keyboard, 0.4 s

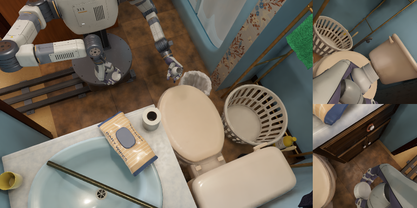R -127 1033 521, 61 76 23, -54 61 -59, 35, tips 16 21 124, 24 71 125, 6 70 125, -10 43 56, -22 42 51. L 192 1195 593, -15 12 -98, -96 -27 11, 18, tips 18 -4 126, 21 -45 118, 5 -31 95, -8 -25 92, -41 -67 113. Base. Camera 1826, 7 94 35, 100 -7 0

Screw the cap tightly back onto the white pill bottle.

R> x15 L> a70 r24 s27 i1 e10 l12 x15
